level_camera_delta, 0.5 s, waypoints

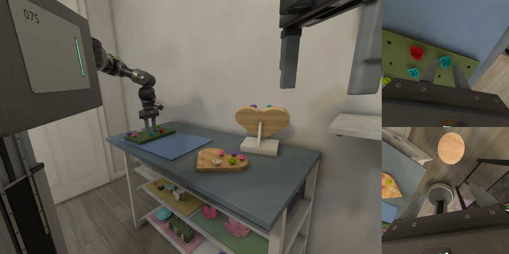R 153 9 227, 0 100 0, 4 0 -100, 110. L -248 274 1014, 0 100 0, -59 0 -81, 38. Camera 345, -1 26 97, 100 5 0

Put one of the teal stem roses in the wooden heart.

R500500500500500500500 L500525500500500500484
